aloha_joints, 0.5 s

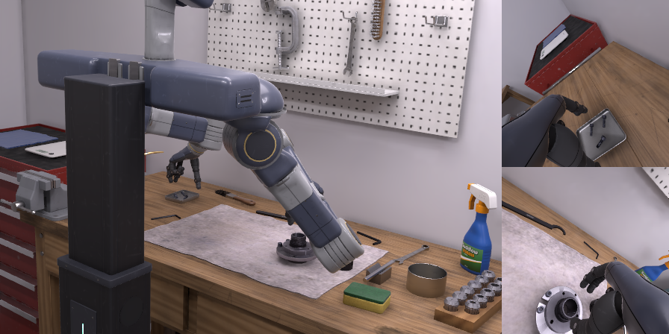R joints 37 41 -77 119 10 -105 60, 440 -113 120, 0 0 -100, 98 -19 0, 48, tips 15 15 125, 24 79 126, 6 78 125, -10 40 66, -22 39 59. L joints -9 75 88 44 -113 -61 68, 613 446 62, 2 1 -100, 2 -100 -1, 96, tips 15 10 124, 24 -98 127, 6 -103 125, -10 -41 66, -21 -39 60. Torso joints 678. Base. Camera -932 -956 677, 78 57 -26, 60 -80 4
[-0.160, 1.302, 1.543, 0.761, -1.966, -1.063, 1.192, 1.00, 0.015, 0.010, 0.124, 0.024, -0.098, 0.127, 0.006, -0.103, 0.125, -0.010, -0.041, 0.066, -0.021, -0.039, 0.060, 0.641, 0.711, -1.340, 2.069, 0.170, -1.829, 1.050, 0.50, 0.015, 0.015, 0.125, 0.024, 0.079, 0.126, 0.006, 0.078, 0.125, -0.010, 0.040, 0.066, -0.022, 0.039, 0.059, 0.678, 0.000, 0.000, 0.000]

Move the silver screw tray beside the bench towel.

[-0.111, 1.305, 1.526, 0.682, -1.982, -1.123, 1.251, 1.00, 0.015, 0.010, 0.124, 0.024, -0.103, 0.125, 0.006, -0.103, 0.125, -0.010, -0.041, 0.066, -0.020, -0.039, 0.059, 0.641, 0.711, -1.340, 2.069, 0.170, -1.830, 1.050, 0.51, 0.015, 0.015, 0.125, 0.024, 0.079, 0.126, 0.006, 0.078, 0.125, -0.010, 0.040, 0.065, -0.021, 0.040, 0.059, 0.678, 0.000, 0.000, 0.000]
